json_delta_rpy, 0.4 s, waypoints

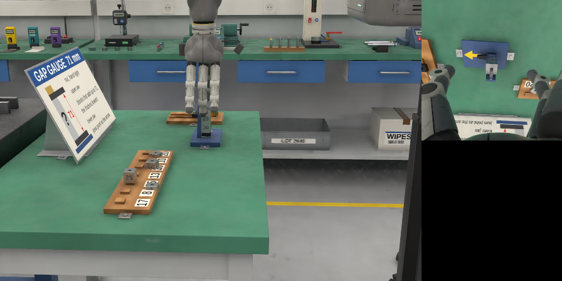R 523 -61 966, -1 -1 -100, 1 100 -1, 139, tips 0 -83 177, 30 125 157, 0 80 178, -30 122 159. Base. Camera 441 1365 1298, 5 -95 -30, -100 -5 -1

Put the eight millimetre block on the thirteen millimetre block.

{"arm": {"position": {"x": 10.2, "y": 38.7, "z": 48.3}, "rotation": {"roll": 0.0, "pitch": 0.0, "yaw": -9.6}, "grip": 0.74, "thumb": {"thumb_x": 0.0, "thumb_y": 11.0, "thumb_z": -0.4}, "index": {"index_x": 0.0, "index_y": -0.7, "index_z": 0.0}, "middle": {"middle_x": 0.0, "middle_y": -17.4, "middle_z": 0.2}, "ring": {"ring_x": 0.0, "ring_y": 2.3, "ring_z": -2.3}}, "base": {"forward": 0.1, "left": 0.0, "turn_left": 0.0}}
